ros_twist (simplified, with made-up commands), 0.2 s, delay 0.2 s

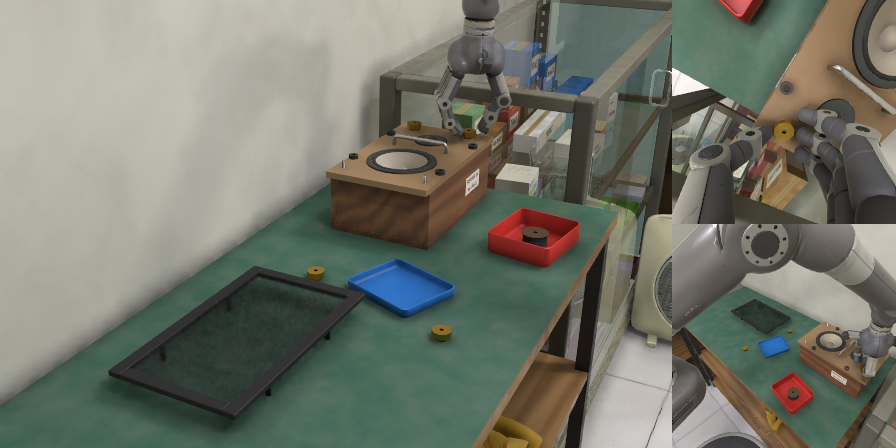R 523 -457 157, 3 1 -100, 97 25 4, 33, tips 0 -29 176, 30 27 178, 0 27 178, -30 27 178. Base. Camera 378 1218 683, 22 -88 -41, -97 -24 -1

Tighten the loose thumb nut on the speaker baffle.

twist: {linear: {x: 0.003, y: -0.002, z: -0.005}, angular: {x: 0.00, y: 0.00, z: 1.74}}
gripper: {position: 0.033}
thumb: {thumb_x: 0.000, thumb_y: 0.000, thumb_z: 0.000}
index: {index_x: 0.000, index_y: 0.000, index_z: 0.000}
middle: {middle_x: 0.000, middle_y: 0.000, middle_z: 0.000}
ring: {ring_x: 0.000, ring_y: 0.000, ring_z: 0.000}
cmd_vel: {linear: {x: 0.000, y: 0.000}, angular: {z: 0.00}}
